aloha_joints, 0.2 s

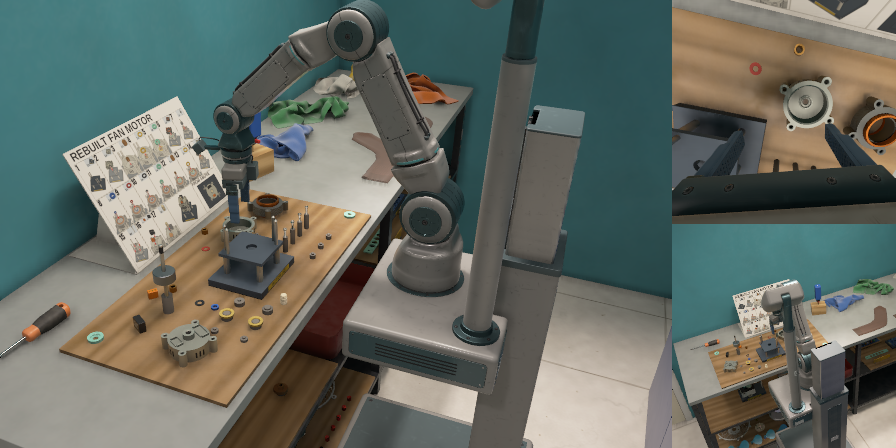R joints 0 22 -2 112 1 47 -18, 511 -13 106, -1 0 -100, 27 -96 -1, 98. Torso joints 452. Base. Camera -165 1176 827, 30 -82 -49, -93 -36 2
[0.001, 0.376, -0.037, 1.953, 0.022, 0.827, -0.323, 0.89, 0.452, 0.000, 0.000, 0.000]

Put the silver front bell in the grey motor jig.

[0.059, 0.462, -0.028, 1.905, 0.019, 0.783, -0.437, 0.89, 0.452, 0.000, 0.000, 0.000]
